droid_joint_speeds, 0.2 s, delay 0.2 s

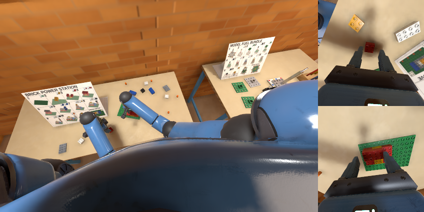R joints -42 21 81 0 -102 64, 439 108 810, 0 0 -100, 37 93 0, 71. L joints 20 -9 116 0 -107 -79, 358 319 802, 0 0 -100, 86 52 0, 47. Torso joints 667. Base. Camera 91 -13 1571, 42 -9 -90, -22 -98 0

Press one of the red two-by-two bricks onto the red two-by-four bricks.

[0.26, -0.60, 0.88, 0.02, -0.28, -0.60, 0.25, 0.00, 0.00, -0.01, 0.00, 0.01, 0.00, 0.51, 0.000, 0.000, 0.000, 0.00]
